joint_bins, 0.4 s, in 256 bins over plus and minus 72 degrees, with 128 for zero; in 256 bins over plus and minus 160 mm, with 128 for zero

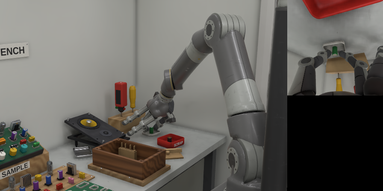R joints 36 29 8 99 5 25 -117, 688 -309 836, 52 -13 -85, 31 95 4, 23, tips 0 -24 176, 30 125 157, 0 22 178, -30 125 157. Torso joints 573. Base. Camera -342 869 1341, 66 -72 -23, -74 -68 1

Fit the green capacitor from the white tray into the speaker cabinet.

128 128 128 128 128 128 128 21 128 132 128 128 128 128 128 123 127 128 128 128 128 128 128 128
